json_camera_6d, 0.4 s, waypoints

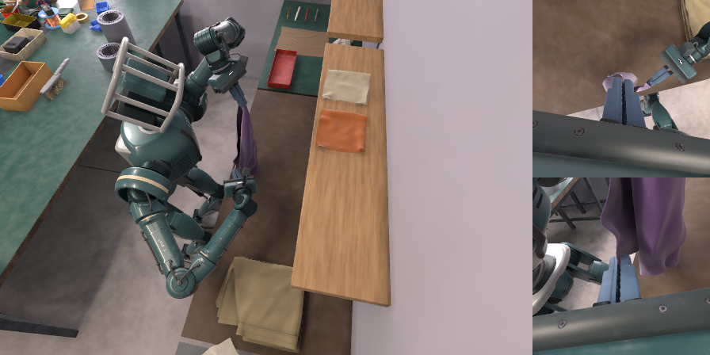R -119 -16 1131, -25 -52 82, 97 -14 21, 2. L -79 -246 951, 41 65 64, -60 72 -35, 2. Base. Camera 1929, 0 -53 -85
{"right": {"position": [-0.119, -0.016, 1.131], "rotation": [-0.005, -0.842, -0.539, 0.968, -0.138, 0.208], "gripper": 0.002}, "left": {"position": [-0.079, -0.246, 0.951], "rotation": [0.691, 0.243, -0.681, -0.598, 0.721, -0.350], "gripper": 0.002}, "base": [0.000, 0.000, 0.000]}

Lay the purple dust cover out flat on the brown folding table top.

{"right": {"position": [-0.125, -0.017, 1.121], "rotation": [-0.013, -0.878, -0.479, 0.982, -0.102, 0.161], "gripper": 0.004}, "left": {"position": [-0.079, -0.259, 0.961], "rotation": [0.826, 0.069, -0.559, -0.400, 0.770, -0.496], "gripper": 0.004}, "base": [0.000, 0.000, 0.000]}
